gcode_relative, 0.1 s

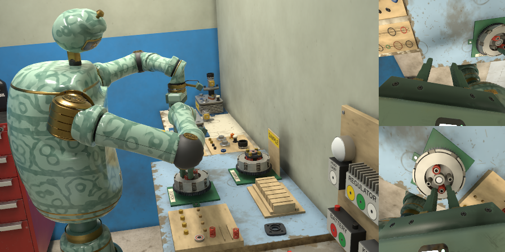R 373 -18 930, 0 0 -100, 71 -71 0, 23. L 388 221 1045, 0 0 -100, -34 -94 0, 45. Base. Camera 242 -1300 1519, 11 94 -31, 99 -14 -7

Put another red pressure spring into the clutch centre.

T1 G91 G1 X0.2 Y0.1 Z3.8 A0.0 B0.0 C0.0 S31.1
